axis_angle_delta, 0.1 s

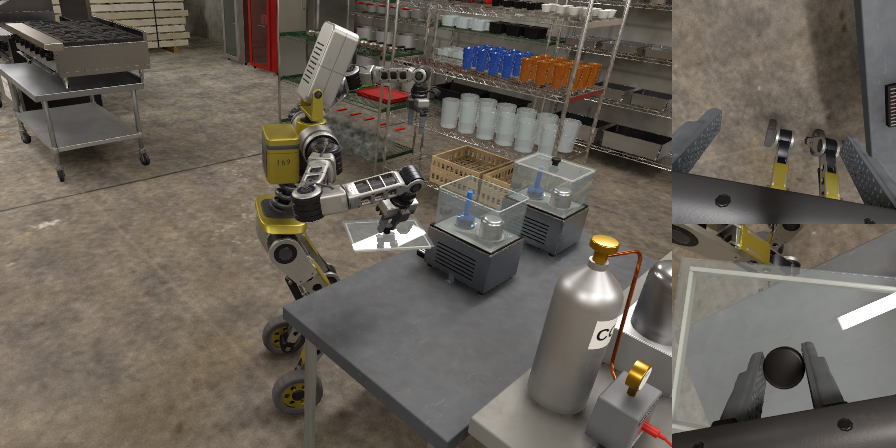R 198 -404 267, -12 40 -91, 96 28 0, 33. L 513 206 381, 0 0 -100, 0 -100 0, 110. Base. Camera -296 -1702 998, 22 86 -47, 97 -23 4

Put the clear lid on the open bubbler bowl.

right position: 4.1 0.4 3.4; rotation: 0.00 0.00 -1.00 7.5; gripper: 2.3
left position: 0.0 0.1 -0.1; rotation: -0.30 0.81 0.50 0.1
base: 0.0 0.0 0.0
